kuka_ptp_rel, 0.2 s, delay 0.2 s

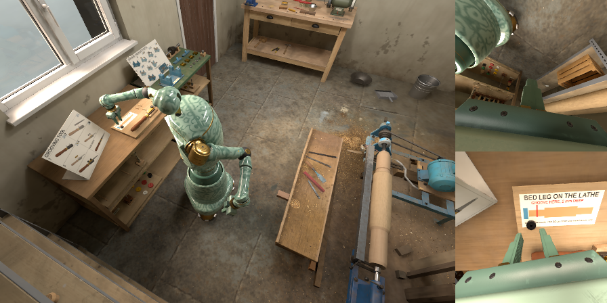R joints 46 70 -27 83 114 -120 87, 469 -547 849, -1 0 -100, -69 -72 1, 35. L joints -51 0 66 120 116 -98 -57, 67 456 747, 45 -25 -86, 51 86 1, 0. Torso joints 239. Base. Camera 294 927 2059, -29 -53 -80, -88 48 0

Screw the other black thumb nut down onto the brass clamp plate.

R: PTP_REL {A1 -1.90, A2 -1.14, A3 0.14, A4 -1.14, A5 -2.77, A6 3.12, A7 -2.26}
L: PTP_REL {A1 0.01, A2 0.01, A3 0.00, A4 -0.05, A5 0.02, A6 -0.01, A7 -0.03}
